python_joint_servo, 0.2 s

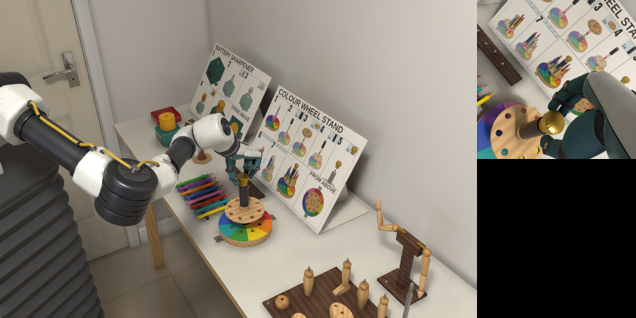R joints -18 70 110 41 -50 41, 418 -483 986, -1 -1 -100, 98 -19 -1, 32, tips 15 24 124, 23 71 125, 6 71 125, -10 43 56, -22 42 51. Torso joints 451. Base. Camera -479 -1055 1746, 70 45 -55, 52 -86 -5
arm.servo_j([-0.316, 1.221, 1.927, 0.716, -0.870, 0.713])
arm.gripper.move(0.032)
arm.move_thumb(0.015, 0.024, 0.124)
arm.move_index(0.023, 0.071, 0.125)
arm.move_middle(0.006, 0.071, 0.125)
arm.move_ring(-0.010, 0.043, 0.056)
arm.move_little(-0.022, 0.042, 0.051)
torso.move(0.451)
base.move(0.000, 0.000, 0.000)

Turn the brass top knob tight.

arm.servo_j([-0.386, 1.378, 1.870, 1.040, -0.644, 0.366])
arm.move_thumb(0.015, 0.023, 0.124)
arm.move_index(0.023, 0.070, 0.125)
arm.move_middle(0.006, 0.070, 0.125)
arm.move_ring(-0.011, 0.042, 0.056)
arm.move_little(-0.021, 0.042, 0.052)
